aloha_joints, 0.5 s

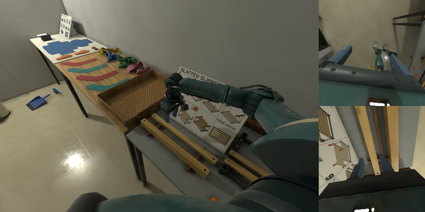R joints 59 47 -69 84 -110 86 15, 504 -292 911, -1 1 -100, -32 95 1, 46. L joints 117 68 -102 112 -76 98 -136, 399 319 1153, 0 0 -100, 0 -100 0, 110. Torso joints 482. Base. Camera 105 -36 1417, 67 -32 -67, -43 -90 0
[2.037, 1.187, -1.783, 1.952, -1.328, 1.713, -2.377, 1.00, 1.030, 0.820, -1.196, 1.462, -1.915, 1.501, 0.255, 0.42, 0.482, 0.000, 0.000, 0.000]

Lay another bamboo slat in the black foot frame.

[2.037, 1.188, -1.783, 1.951, -1.328, 1.713, -2.378, 1.00, 1.054, 0.706, -1.212, 1.307, -1.941, 1.479, 0.204, 0.42, 0.482, 0.000, 0.000, 0.000]
